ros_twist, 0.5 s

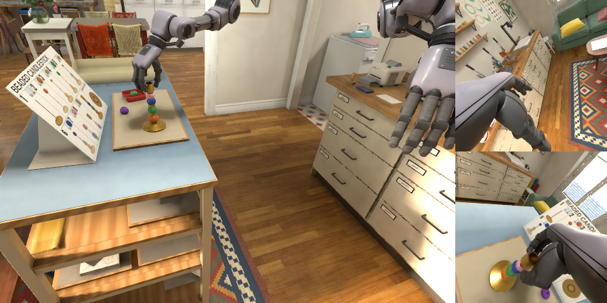R 455 -332 180, -1 -1 -100, 99 -14 -1, 37, tips 15 21 124, 23 73 126, 5 73 125, -11 40 66, -27 38 59. L 592 425 332, 0 0 -100, -100 0 0, 96, tips 15 12 123, 26 -105 124, 5 -106 125, -16 -106 122, -40 -102 103. Base. Camera 1092 346 542, -72 -38 -58, -51 86 6

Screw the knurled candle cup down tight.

right_twist: {linear: {x: 0.001, y: 0.000, z: -0.002}, angular: {x: 0.00, y: 0.01, z: 2.07}}
right_gripper: {position: 0.037}
right_thumb: {thumb_x: 0.000, thumb_y: 0.000, thumb_z: 0.000}
right_index: {index_x: 0.000, index_y: 0.000, index_z: 0.000}
right_middle: {middle_x: 0.000, middle_y: 0.000, middle_z: 0.000}
right_ring: {ring_x: 0.000, ring_y: 0.000, ring_z: 0.000}
right_little: {little_x: 0.000, little_y: 0.000, little_z: 0.000}
left_twist: {linear: {x: 0.000, y: 0.000, z: 0.000}, angular: {x: 0.00, y: 0.00, z: 0.00}}
left_gripper: {position: 0.096}
left_thumb: {thumb_x: 0.000, thumb_y: 0.000, thumb_z: 0.000}
left_index: {index_x: 0.000, index_y: 0.000, index_z: 0.000}
left_middle: {middle_x: 0.000, middle_y: 0.000, middle_z: 0.000}
left_ring: {ring_x: 0.000, ring_y: 0.000, ring_z: 0.000}
left_little: {little_x: 0.000, little_y: 0.000, little_z: 0.000}
cmd_vel: {linear: {x: 0.000, y: 0.000}, angular: {z: 0.000}}
